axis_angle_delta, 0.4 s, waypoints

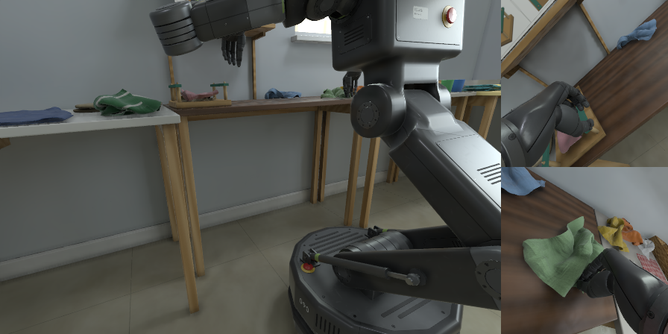R 536 -382 796, 0 1 -100, 89 -45 0, 0, tips 15 37 125, 20 50 125, 5 49 126, -13 47 122, -27 49 110. L 467 261 942, 21 -3 -98, -96 16 -21, 25, tips 15 -27 125, 21 -67 125, 4 -67 125, -13 -67 122, -27 -69 109. Base. Camera -452 625 848, 87 -38 -32, -41 -91 -3

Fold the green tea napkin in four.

right position: -0.1 -0.1 0.7; rotation: -0.79 0.07 0.61 0.7; thumb: 0.3 2.4 -0.9; index: 0.0 -1.2 -0.5; middle: 0.0 -0.7 -0.4; ring: 0.0 0.0 0.0; little: 0.0 0.1 0.0
left position: 0.1 -0.1 0.1; rotation: 0.09 -0.76 0.64 0.6; gripper: 2.5; thumb: 0.0 0.1 -0.1; index: 0.0 0.0 0.0; middle: 0.0 0.0 0.0; ring: 0.0 0.0 0.0; little: 0.0 0.0 0.0
base: 0.0 0.1 0.0
